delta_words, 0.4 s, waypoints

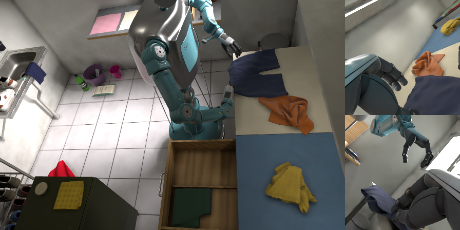R 53 1269 1041, 26 69 67, 25 -72 65, 0, tips 12 40 124, 22 47 124, 3 49 125. L 94 1133 1189, 30 90 -32, -62 44 65, 47, tips 15 -16 124, 21 -78 125, 4 -78 125. Base. Camera 2121, -19 79 58, 97 24 0

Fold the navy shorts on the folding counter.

R right 10 away 15 ccw 3t508540476i495474484m503486492 L near 1t500500500i500500500m500501500 B498502470
